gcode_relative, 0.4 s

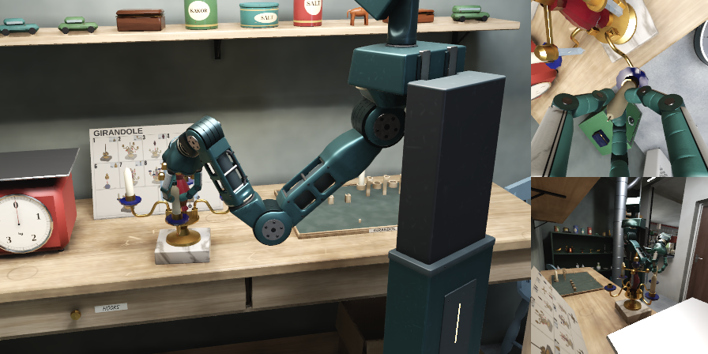R 427 344 232, 38 4 -92, -92 15 -37, 16, tips 0 -16 151, 14 8 151, -14 8 151. Base. Camera -774 999 761, 74 -58 -34, -62 -78 -1

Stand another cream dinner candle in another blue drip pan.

G91 G1 X0.2 Y-0.6 Z0.0 A0.6 B0.8 C0.0 S1.6
